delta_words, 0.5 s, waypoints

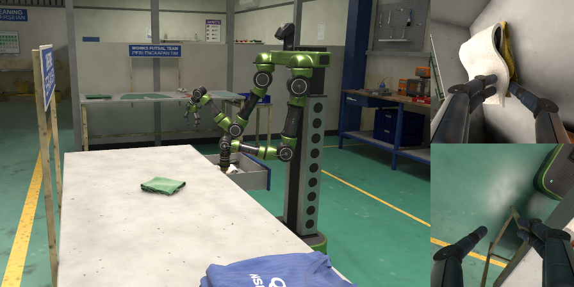R -154 538 2787, 0 100 0, 77 0 -63, 50, tips 0 -34 145, 12 33 146, -12 33 147. L 62 757 2391, -1 70 72, 1 72 -70, 17, tips 0 17 145, 12 -16 146, -12 -17 146. Base. Camera 1441, 0 23 97, 100 -1 0

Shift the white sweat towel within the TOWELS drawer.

R right 0 close 1t500500500i500501500m500501500 L left 1 up 5 away 6 open 21t500511500i500489500m500490501 B500500500
